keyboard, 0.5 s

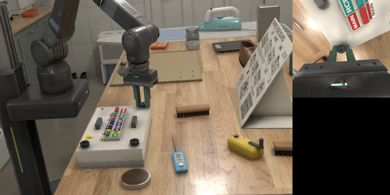R -62 525 1219, 0 100 0, -87 0 49, 26. Base. Camera 1460, -4 38 92, 100 10 0

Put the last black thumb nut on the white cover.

> d1 r8 z10
